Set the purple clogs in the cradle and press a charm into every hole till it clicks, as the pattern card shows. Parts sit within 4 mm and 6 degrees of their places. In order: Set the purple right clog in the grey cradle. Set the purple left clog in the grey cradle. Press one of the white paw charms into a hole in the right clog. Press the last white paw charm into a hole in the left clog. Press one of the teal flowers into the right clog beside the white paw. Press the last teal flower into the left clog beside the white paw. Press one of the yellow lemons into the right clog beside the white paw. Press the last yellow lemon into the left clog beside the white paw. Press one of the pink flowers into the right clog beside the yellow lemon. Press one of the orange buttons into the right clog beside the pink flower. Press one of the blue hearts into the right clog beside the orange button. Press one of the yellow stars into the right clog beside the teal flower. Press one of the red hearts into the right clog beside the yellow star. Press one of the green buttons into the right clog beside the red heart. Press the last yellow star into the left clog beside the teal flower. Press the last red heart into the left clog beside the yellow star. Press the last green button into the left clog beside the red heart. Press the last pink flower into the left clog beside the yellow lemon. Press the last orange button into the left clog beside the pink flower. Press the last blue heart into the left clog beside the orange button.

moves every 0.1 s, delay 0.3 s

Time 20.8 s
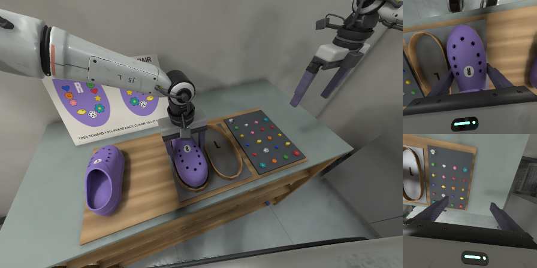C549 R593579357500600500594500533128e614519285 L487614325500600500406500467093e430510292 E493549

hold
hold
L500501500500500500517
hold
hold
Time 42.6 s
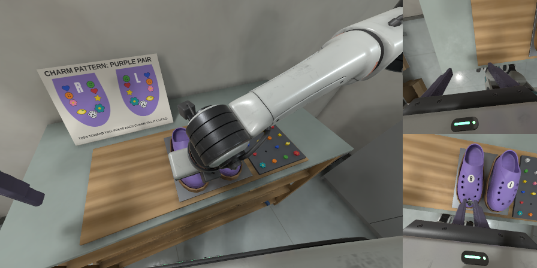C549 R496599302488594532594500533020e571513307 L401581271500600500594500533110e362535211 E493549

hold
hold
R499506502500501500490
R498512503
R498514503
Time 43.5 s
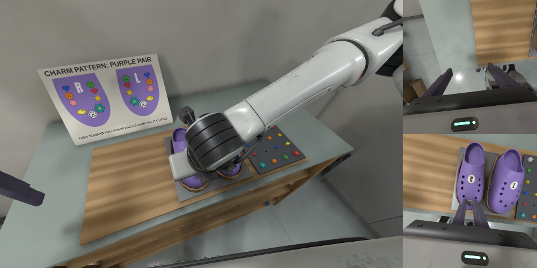C549 R495603303488594532595500533020e570516308 L401581271500600500594500533110e362535211 E493549

hold
hold
hold
R499508503
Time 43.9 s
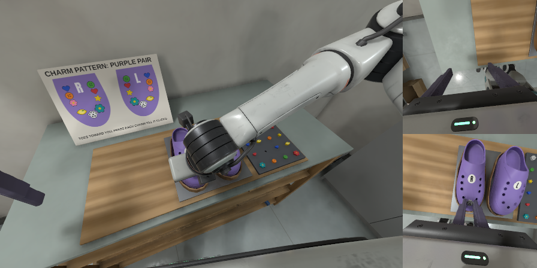C549 R494606304489594533595500532019e568519309 L401581271500600500594500533110e362535211 E493549

R499511504
R499511504
R499509503
R500501500
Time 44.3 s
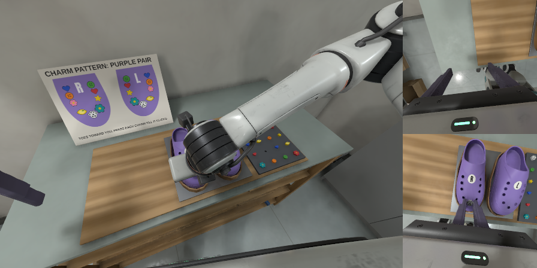C549 R494607305489594533595500532019e568519309 L401581271500600500594500533110e362535211 E493549

R501495498
R501493497
hold
R500498499
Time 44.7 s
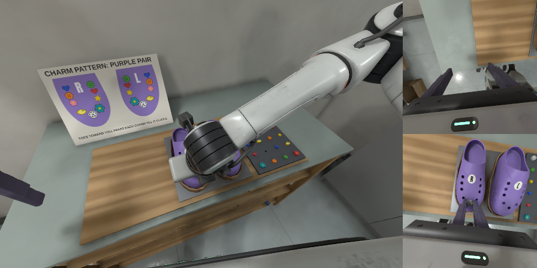C549 R495606304489594533595500532019e569519308 L401581271500600500594500533110e362535210 E493549

hold
hold
hold
hold
R501502501500499500500e502499500
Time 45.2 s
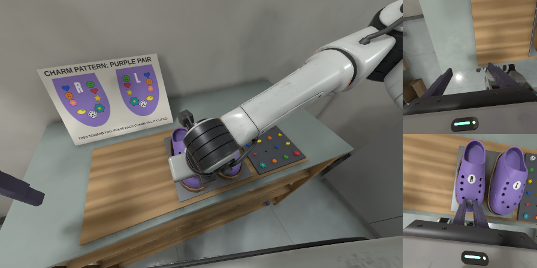C549 R494606304489594532595500532019e569518308 L401581271500600500594500533110e362535211 E493549

R501506503e501500500
R501506503
R501503502500500500510
R500501501500500500508
hold
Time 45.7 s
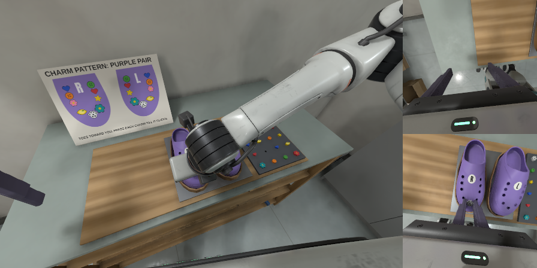C549 R495607305488594533595501533019e569519309 L401581271500600500594500533110e362535211 E493549

hold
hold
R500500500
hold
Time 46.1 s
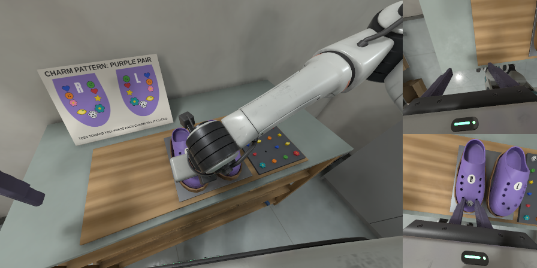C549 R495607305488594533594501533029e569519308 L401581271500600500594500533110e362535211 E493549

hold
R501493498
R503485498499500500505
R509478507498500499500
R515475518497500499500
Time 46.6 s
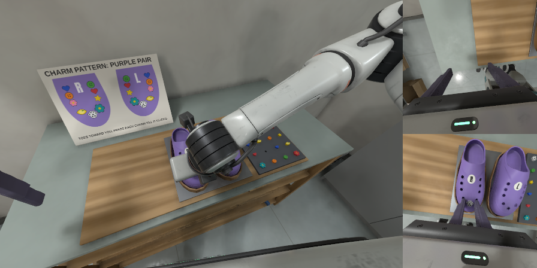C549 R495606304488594532594501533027e569518308 L401581271500600500594500533110e362535211 E493549

R519477529496500498500
R521481537495500498500
R523486541495500498500
R523489543496500498500
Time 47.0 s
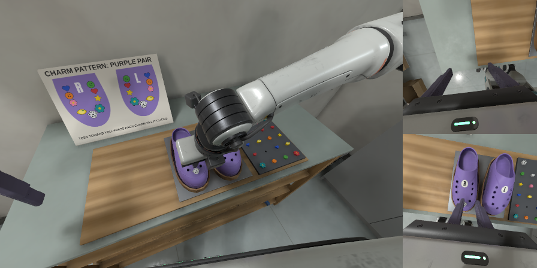C549 R501596312490595529594500533032e580514305 L401581271500600500594500533110e362535211 E493549

R522492543496500498500
R522495544496500498500e509503497
R522498544496500498500e504503499
R522500544496500498500
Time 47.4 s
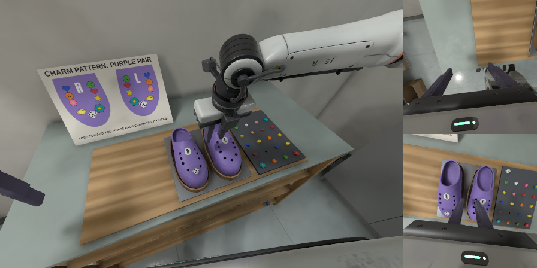C549 R511591330492597521594501533032e590515302 L401581271500600500594500533110e362535211 E493549

R522504544496500498500
R522507544496500498500
R521511543496500498500
R520515542497500498500
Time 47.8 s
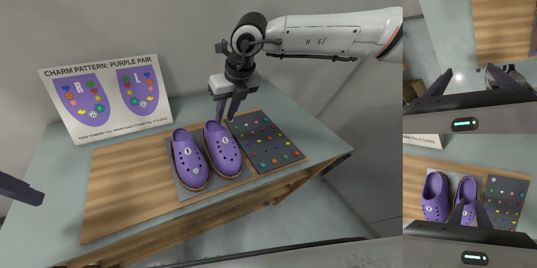C549 R520590347494599514594501533032e590517302 L401581271500600500594500533110e362535211 E493549

R518522540497500498500
R517529536497500498500
R513536528497500498500
R509539520497500498500
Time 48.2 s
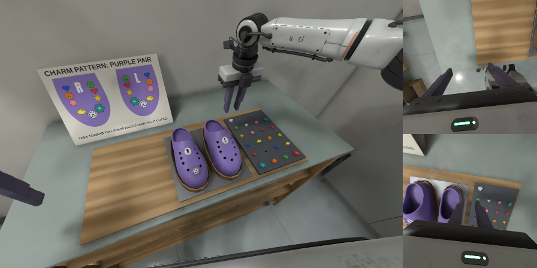C549 R530598368497600506595501533032e581525307 L401581271500600500594500533110e362535211 E493549

R505535511498500498500
R501527505499500498500
R500516502
R500507501
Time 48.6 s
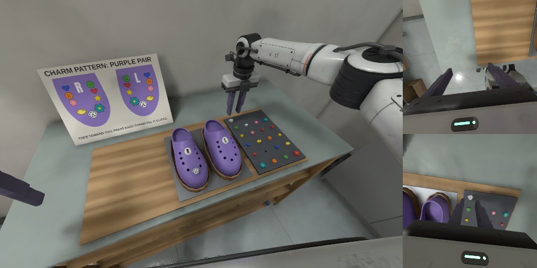C549 R535613377499600500595501532032e569535310 L401581271500600500594500533110e362535211 E493549

hold
hold
hold
hold
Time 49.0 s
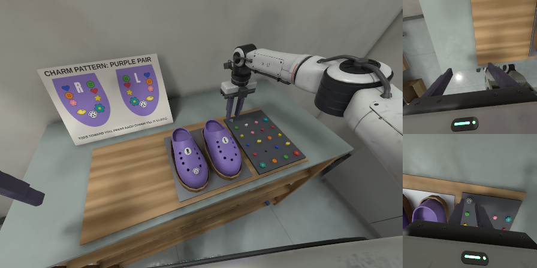C549 R535618378500600500595500533032e566538311 L401581271500600500594500533110e362535211 E493549

hold
R499506499
R499511499
R499512499
R499510499
R499506500
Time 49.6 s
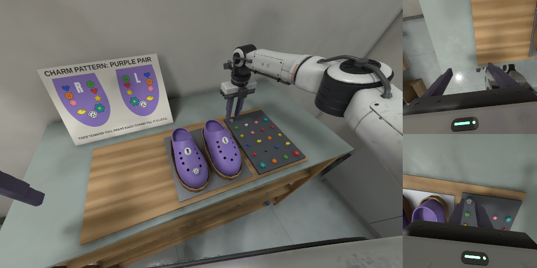C549 R535619378500600500595500533032e567538311 L401581271500600500594500533110e362535211 E493549

hold
hold
R500500500500500500467
hold
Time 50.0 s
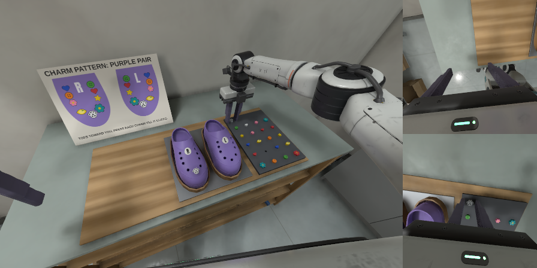C549 R534623377500600500595500532032e566541310 L401581271500600500594500533110e362535211 E493549

hold
hold
hold
hold
hold
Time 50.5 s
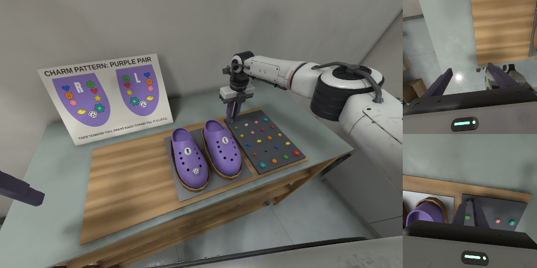C549 R534623377500600500595500532019e566541310 L401581271500600500594500533110e362535211 E493549

hold
R500492500
R500482499501500500509
R499468494503500501500
R499458487504500502500
R498456477505500502500
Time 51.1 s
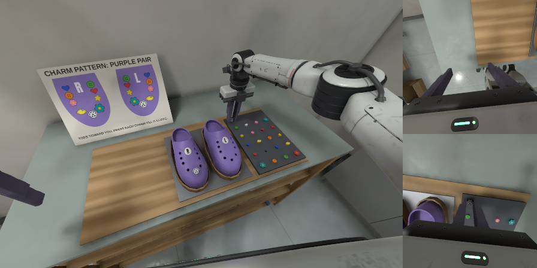C549 R534620377500600500595500533019e566540310 L401581271500600500594500533110e362535211 E493549

R497461467505500502500e542470485
R496467460505500503500e539473483
R496473456504500503500
R495478452504500502500
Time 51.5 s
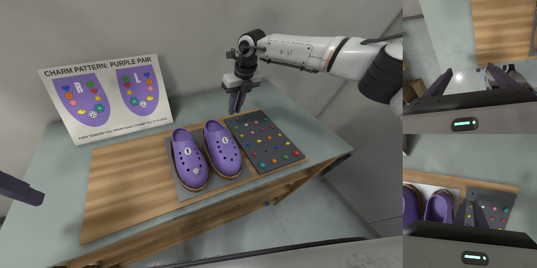C549 R533601368498599510595499533020e585525306 L401581271500600500594500533110e362535211 E493549

R495483451504500502500
R494487449504500502500
R494491449504500502500
R494497448505499502500
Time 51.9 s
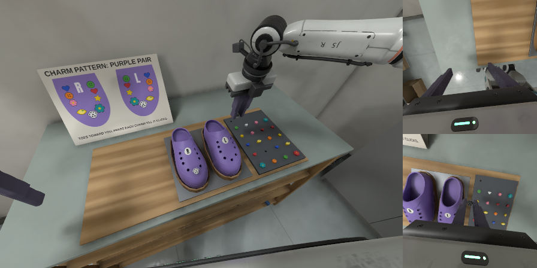C549 R531591347494598518595499533020e600518297 L401581271500600500594500533110e362535211 E493549

R493502448505499502500e512495489
R493510452504500502500e505495494
R493517458504500501500e500502501
R494522474503500501500e496508506
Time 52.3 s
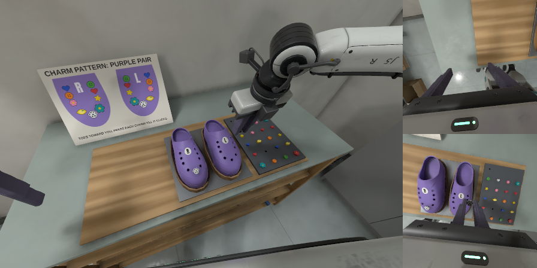C549 R528589325491596527594499533020e608516291 L401581271500600500594500533110e362535211 E493549

R495523489502500501500
R497515498501500501500
R499507500
hold
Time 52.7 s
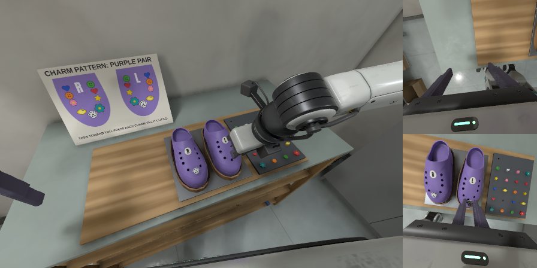C549 R526598313490594532594499533020e606518293 L401581271500600500594500533110e362535211 E493549

hold
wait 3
R499506502500500500490
R498512504
R498514504
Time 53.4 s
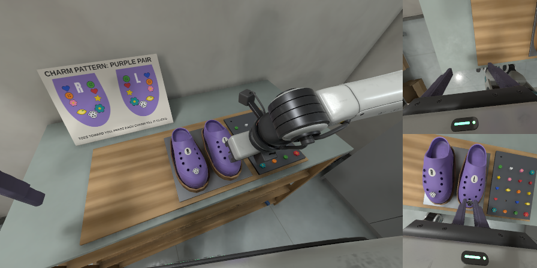C549 R525599313489594533594499533020e606519293 L401581271500600500594500533110e362535211 E493549

R498513504
R498511504
R499509504
R500506502
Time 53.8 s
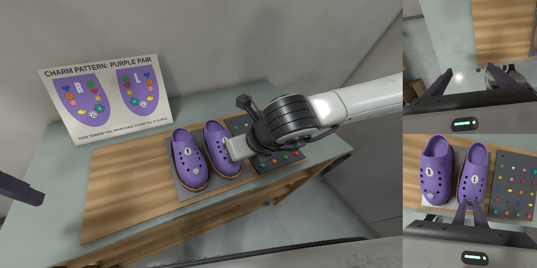C549 R525604314489594533594499533020e605522294 L401581271500600500594500533110e362535211 E493549

hold
hold
R499508503
R499511504
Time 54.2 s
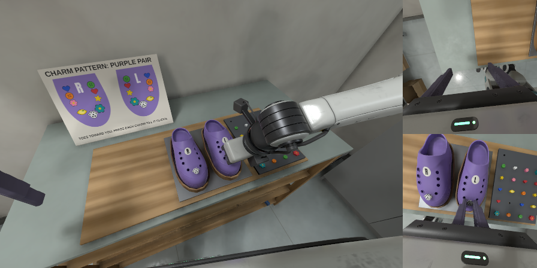C549 R524606315489594533594499533019e604524296 L401581271500600500594500533110e362535211 E493549

hold
hold
R500502500
R501495498e500495498
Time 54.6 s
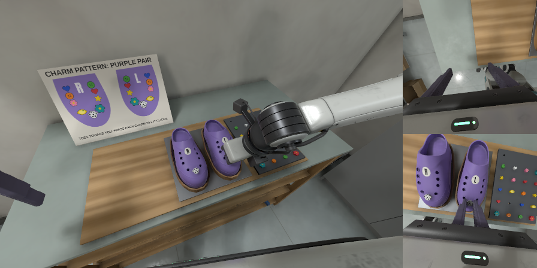C549 R524607316489594533594499533020e604524296 L401581271500600500594500533110e362535211 E493549

R501494497e500493498
R501495497
hold
R500499499
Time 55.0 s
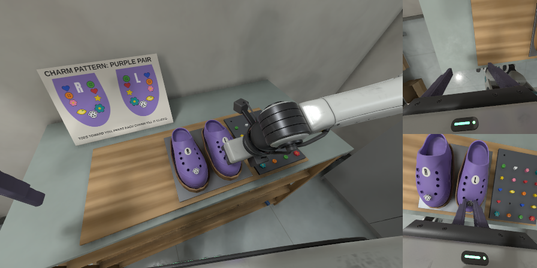C549 R524606315489594533594499533019e604523295 L401581271500600500594500533110e362535210 E493549

hold
hold
hold
R500503501
R500506503
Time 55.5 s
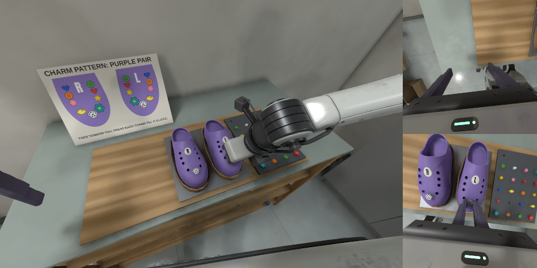C549 R524605315489594533594499533019e605522295 L401581271500600500594500533110e362535211 E493549

R500506502
R500503501500500500510
R500501501500500500508
hold
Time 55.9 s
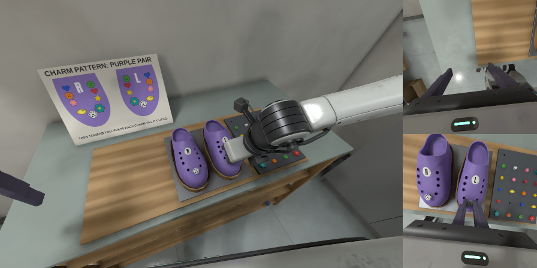C549 R524607315489594533594499533019e604523295 L401581271500600500594500533110e362535211 E493549

hold
hold
hold
R500499500
hold
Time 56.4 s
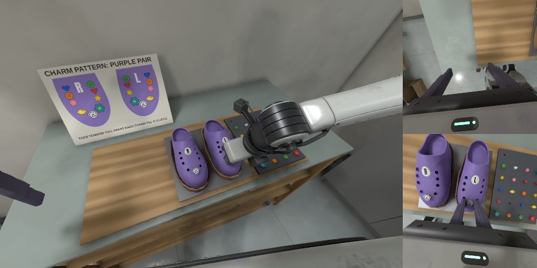C549 R524607315489594533594499533027e604523295 L401581271500600500594500533110e362535211 E493549

hold
hold
R501493497499501500500
R504486495498503500503
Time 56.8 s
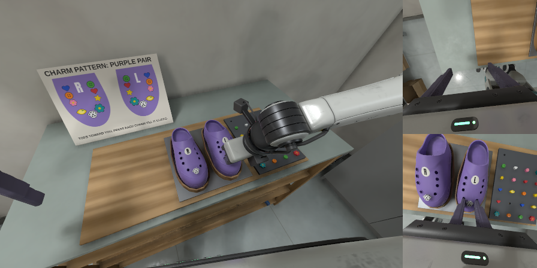C549 R524607315489594533594499533027e604523295 L401581271500600500594500533110e362535211 E493549

R515484496495507501500
R525487499492511501500
R533496502490513500500
R536505506490514500500
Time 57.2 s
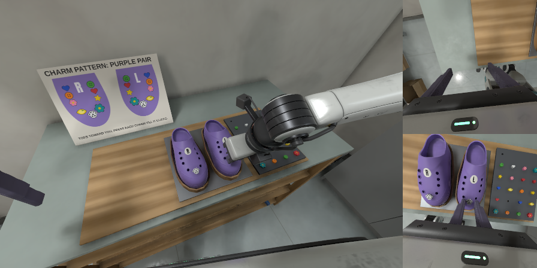C549 R528602314490595530596501528027e608521292 L401581271500600500594500533110e362535211 E493549

R536512508490514500500e518506482
R534517508490514499500
R530522507490515498500
R526526506490514497500
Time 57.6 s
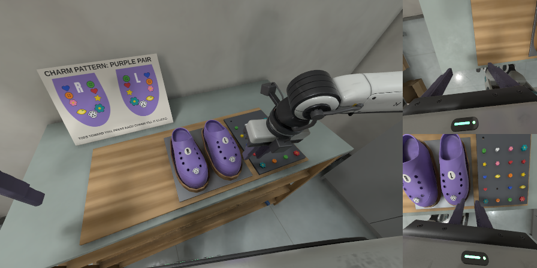C549 R541602316494598518599505509030e616523285 L401581271500600500594500533110e362535211 E493549

R518526504492512497500
R510523502495509498500
R504514501498505499500
R501506500
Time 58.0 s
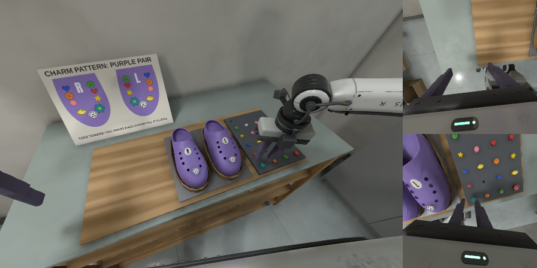C549 R554614319499600502599501485030e619528282 L401581271500600500594500533110e362535211 E493549

R500502500
R500501500500500500500
hold
hold
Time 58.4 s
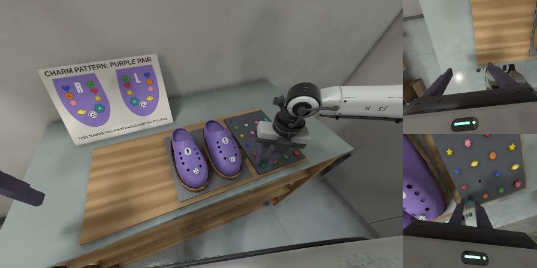C549 R555618319500600500598500481030e618529283 L401581271500600500594500533110e362535211 E493549

hold
R500505500
R501510500
R502512501
R501510501
R500506500
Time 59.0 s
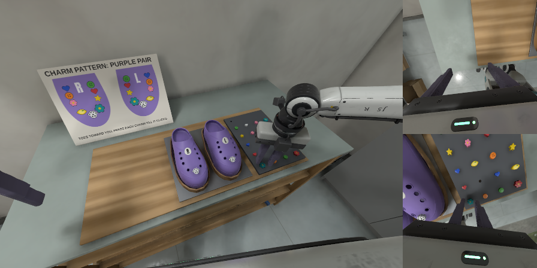C549 R555619319500600500598500481030e618530283 L401581271500600500594500533110e362535211 E493549

hold
hold
R500499500500500500469
hold
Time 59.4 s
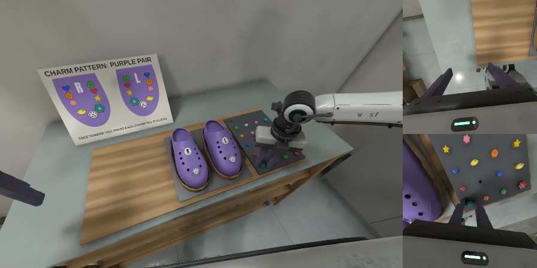C549 R555623319500600500598500481030e618531284 L401581271500600500594500533110e362535211 E493549

R500500500
hold
hold
hold
R500492500
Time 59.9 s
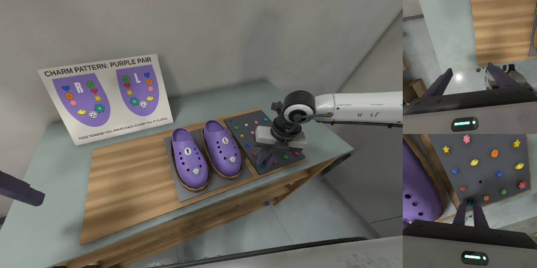C549 R555623319500600500598500481019e618531284 L401581271500600500594500533110e362535211 E493549

R498482500501500501509
R492470499502500504500e505489492
R484461497503501507500e506486490
R472461494503501508500
R462466491503501509500
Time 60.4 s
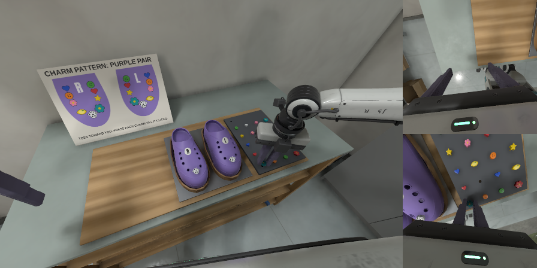C549 R554615319497600502598503481019e619528282 L401581271500600500594500533110e362535211 E493549

R454474490504501509500
R450481489504501509500
R448488489503501509500e481492519
R448492489504500510500e478492519
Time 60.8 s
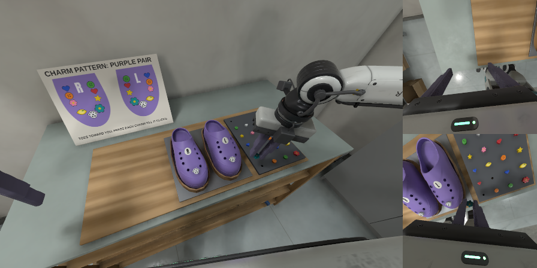C549 R538600315485598508596517480019e618524282 L401581271500600500594500533110e362535211 E493549

R448496489504500510500
R450501490503501509500
R460505493503501507500
R471507495502500506500
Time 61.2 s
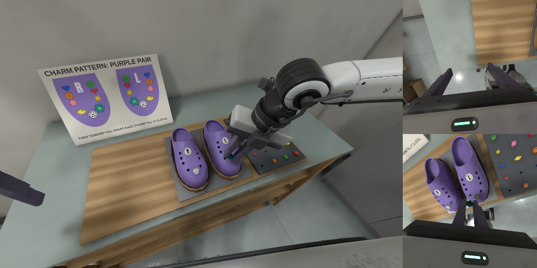C549 R518596311473595514594529480019e611521289 L401581271500600500594500533110e362535211 E493549

R485506498
R495504500501500501500
hold
hold
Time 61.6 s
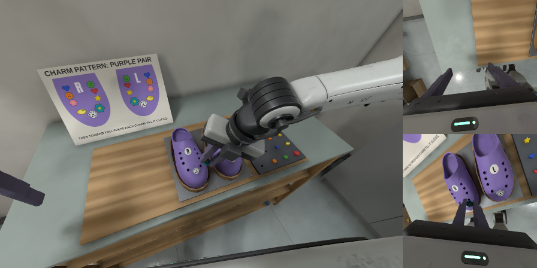C549 R502598308464592517590539480019e600523298 L401581271500600500594500533110e362535211 E493549

hold
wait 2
R498506501500500500490
R496511502
R495513502e492504505
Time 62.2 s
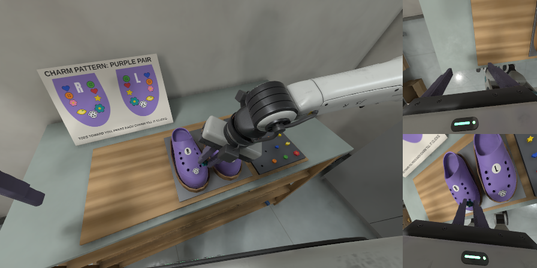C549 R501599308464592518590539481019e600523298 L401581271500600500594500533110e362535211 E493549

R495512503e494502504
R495511502
R496509502
R498506501
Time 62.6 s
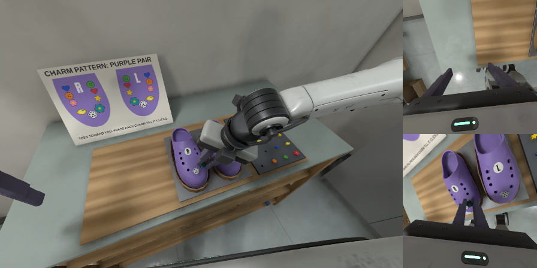C549 R500604309464592518590539481019e597525300 L401581271500600500594500533110e362535211 E493549

hold
hold
R497507501
R496511502
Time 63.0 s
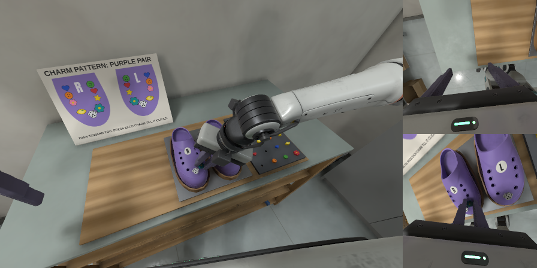C549 R498606310464592518590539481019e596526301 L401580271500600500594500533110e362535211 E493549

hold
R497509502
R500502500
R502495499
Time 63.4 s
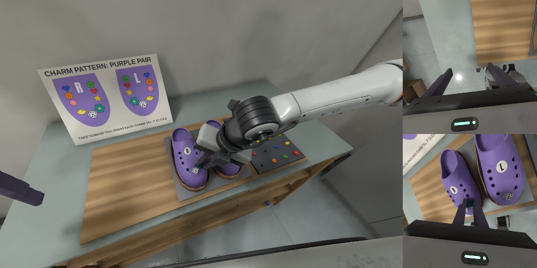C549 R498606310464592518590539481020e595526302 L401580271500600500594500533110e362535211 E493549

R502494499
R502495499
hold
hold
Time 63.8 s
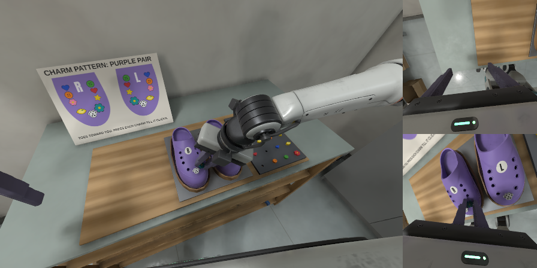C549 R499605309464592518590539480019e596526301 L401581271500600500594500533110e362535211 E493549

hold
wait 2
R500503501
R499506503
R499506502
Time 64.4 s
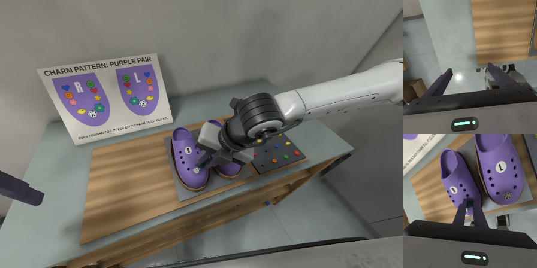C549 R499605309464592517590539481019e597525300 L401581271500600500594500533110e362535211 E493549

R499502501500500500510
R500502501500500500508
hold
hold
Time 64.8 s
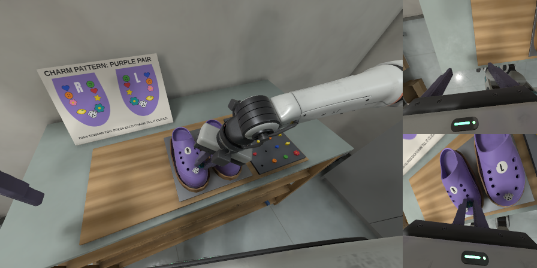C549 R498606310464592518590539481019e596526301 L401581271500600500594500533110e362535211 E493549

hold
hold
hold
hold
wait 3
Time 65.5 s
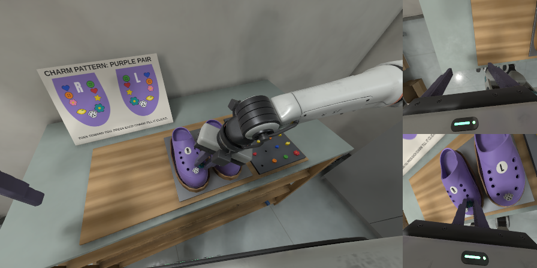C549 R499606310464592518590539481027e596527301 L401581271500600500594500533110e362535211 E493549

hold
R503491498500499499500
R509483499500497499504
R520477506501493497500
R531475515502489494500e524482482
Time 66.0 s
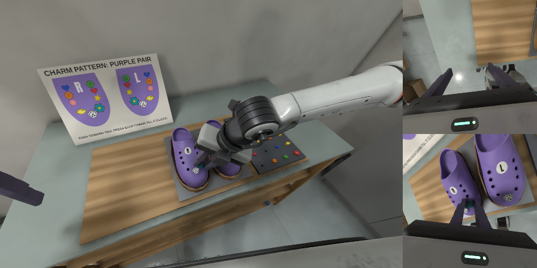C549 R499605310465592517590538481027e596526301 L401581271500600500594500533110e362535211 E493549

R537479524502487493500
R539487530502486493500
R540494534502486492500
R540497536502486492500
